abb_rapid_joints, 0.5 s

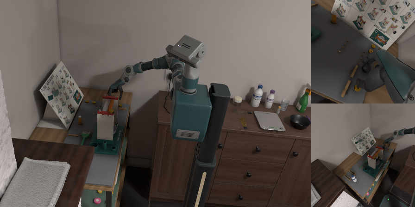R joints 84 87 -112 73 122 -36 -31, 452 -569 99, -9 10 -99, 100 2 -9, 35, tips 15 22 124, 24 71 125, 6 72 125, -10 40 66, -22 39 59. Torso joints 715. Base. Camera 209 1233 1194, -1 -85 -52, -99 -5 10
MoveAbsJ [84.1,87.2,-111.9,73.4,121.5,-35.9,-30.7], vmax, fine, tool0;
g_MoveTo 35.0;
Set_thumb [14.9,21.6,124.2];
Set_index [23.7,71.4,125.2];
Set_middle [6.4,71.8,125.2];
Set_ring [-9.9,40.0,66.2];
Set_little [-21.5,38.8,59.3];
Set_torso [714.8];
Set_base [0.0,0.0,0.0];

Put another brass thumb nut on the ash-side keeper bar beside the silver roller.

MoveAbsJ [79.3,92.4,-114.2,77.1,124.3,-21.5,-36.0], vmax, fine, tool0;
g_MoveTo 35.3;
Set_thumb [14.6,21.2,124.2];
Set_index [24.2,71.9,125.2];
Set_middle [6.3,72.2,125.2];
Set_little [-21.3,38.8,59.4];
